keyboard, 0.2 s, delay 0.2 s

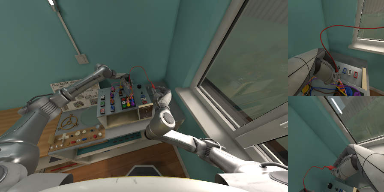R 64 391 395, -49 28 83, 86 -1 51, 0, tips 17 40 134, 18 63 135, 7 48 68, -11 47 60. L -107 514 542, 42 87 -28, -55 0 -84, 0, tips 17 -41 133, 18 -62 135, 7 -48 68, -11 -47 60. Base. Head 0 49. Camera 1636, 0 75 66, 100 0 0

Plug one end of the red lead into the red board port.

R> a18 f40 w2 k4 l2 L> a20 f2 s5 q1
